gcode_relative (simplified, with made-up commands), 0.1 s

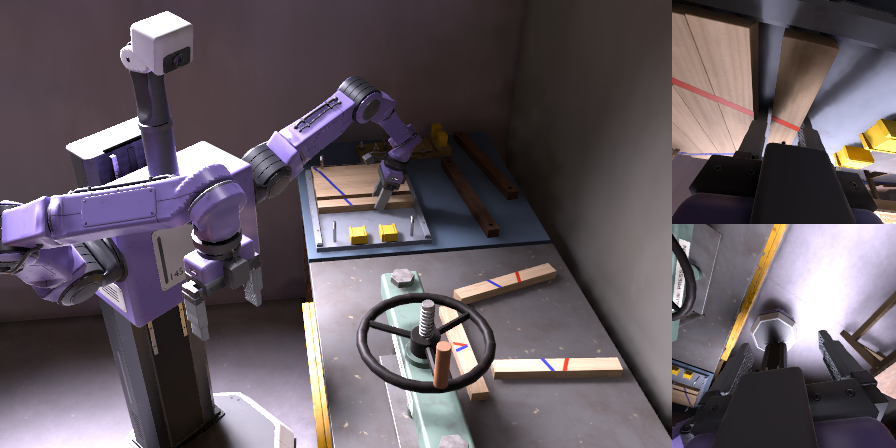R 470 -187 460, 0 0 -100, 0 -100 0, 94. L 23 711 37, -22 -25 -94, 76 -65 0, 45. Base. Camera 1165 -674 1197, -57 60 -57, 73 68 -1

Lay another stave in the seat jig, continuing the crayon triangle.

T2 G91 G1 X-3.0 Y-4.5 Z2.4 A1.5 B1.7 C0.0 S44.6
